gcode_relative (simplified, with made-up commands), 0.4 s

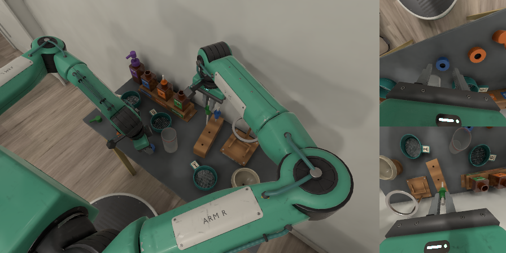R 593 -231 1005, 0 0 -100, 14 99 0, 13. L 421 -60 828, 13 -11 -99, 61 79 0, 54. Base. Camera 175 -392 1617, 44 25 -86, 49 -87 0

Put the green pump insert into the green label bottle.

T1 G91 G1 X37.0 Y87.4 Z41.2 A0.0 B0.0 C0.0 S10.3
T2 G91 G1 X0.3 Y0.4 Z-0.1
